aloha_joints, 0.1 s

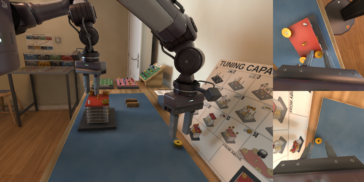R joints 105 19 -134 60 -62 31 -148, 624 -226 910, 0 0 -100, -98 -19 0, 41. L joints 114 22 -111 118 -69 14 59, 382 47 967, 0 -1 -100, -82 58 -1, 32. Torso joints 731. Base. Camera 380 -562 1148, 29 91 -29, 96 -29 4
[1.986, 0.389, -1.930, 2.058, -1.210, 0.243, 1.030, 0.29, 1.830, 0.334, -2.331, 1.054, -1.077, 0.536, -2.577, 0.37, 0.731, 0.000, 0.000, 0.000]

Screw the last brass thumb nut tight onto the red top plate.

[1.977, 0.391, -1.921, 2.062, -1.221, 0.232, 1.539, 0.29, 1.831, 0.335, -2.331, 1.055, -1.077, 0.535, -2.576, 0.37, 0.731, 0.000, 0.000, 0.000]
